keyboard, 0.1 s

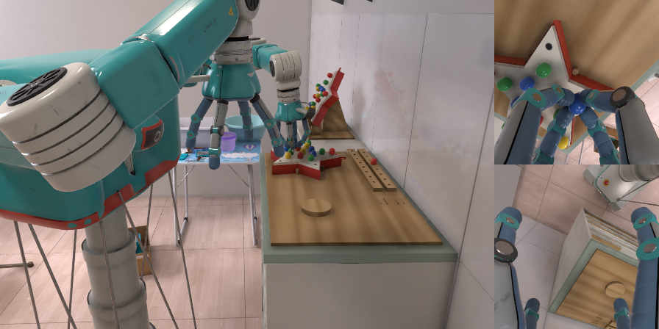R -25 189 579, 0 100 0, 33 0 94, 126, tips 0 -73 123, 72 0 123, 0 72 123, -72 0 123. L 121 336 1035, 12 99 7, -24 10 -96, 12, tips 0 13 121, 12 0 121, 0 -12 121, -13 0 121. Base. Camera 436, -1 36 93, 100 2 0

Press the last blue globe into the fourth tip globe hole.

L> a10 f2 w4 q1 x12
